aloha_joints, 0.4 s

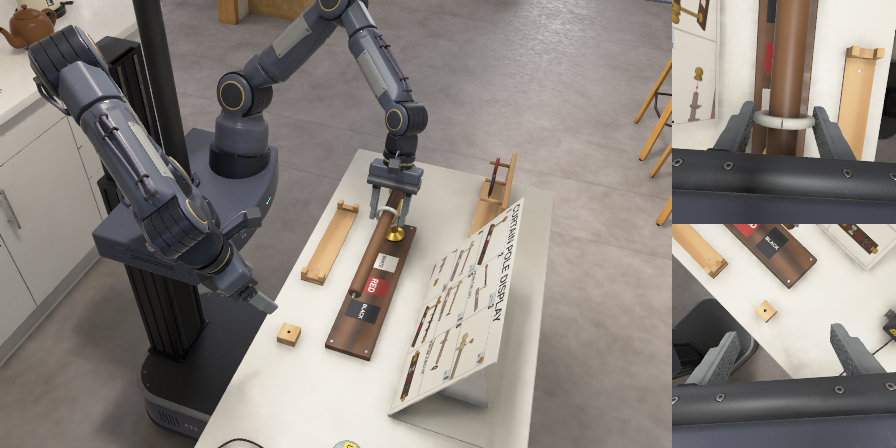R joints 27 -4 -9 108 15 63 -95, 358 -365 262, 32 38 -86, 77 -64 0, 90. L joints -7 43 19 88 -17 52 -59, 500 -1 162, 0 -34 -94, -100 0 0, 56. Torso joints 578. Base. Camera 682 -939 1022, -22 69 -68, 94 33 3
[-0.115, 0.748, 0.333, 1.540, -0.291, 0.901, -1.028, 0.51, 0.476, -0.064, -0.161, 1.883, 0.265, 1.106, -1.666, 0.82, 0.578, 0.000, 0.000, 0.000]

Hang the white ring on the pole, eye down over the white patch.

[-0.126, 0.719, 0.323, 1.587, -0.317, 0.834, -1.016, 0.47, 0.477, -0.064, -0.161, 1.883, 0.267, 1.106, -1.667, 0.82, 0.578, 0.000, 0.000, 0.000]
